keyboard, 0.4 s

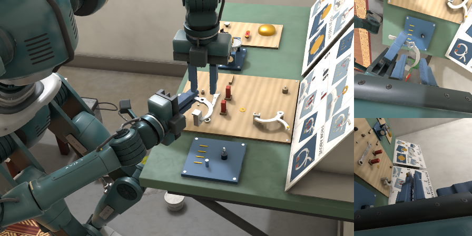R -17 679 897, 64 0 77, 1 -100 0, 4. L 9 626 858, -2 100 -2, 97 1 -26, 30. Base. Camera 1641, -5 64 77, 100 8 0

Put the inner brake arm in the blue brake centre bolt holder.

R> i21 j25 x1 L> a31 r1 w32 e41 l1
